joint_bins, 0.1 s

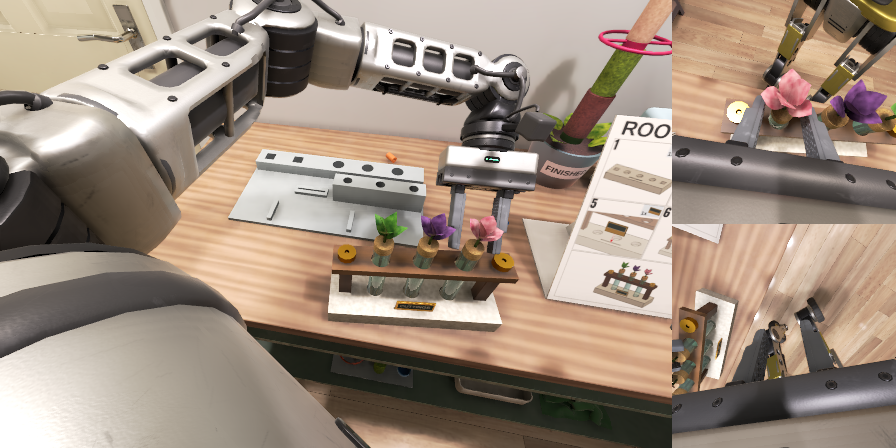R joints 117 42 -106 117 -71 83 91, 370 -140 231, 0 0 -100, -33 -94 0, 36. L joints 91 25 -105 71 -38 91 -110, 407 65 162, -64 -38 -67, -50 86 0, 40. Torso joints 412. Base. Head 40 49. Camera 100 50 482, 50 42 -75, 64 -77 0

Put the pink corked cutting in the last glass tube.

128 128 128 128 128 128 128 84 129 127 129 122 129 133 126 94 128 128 128 128 128 128
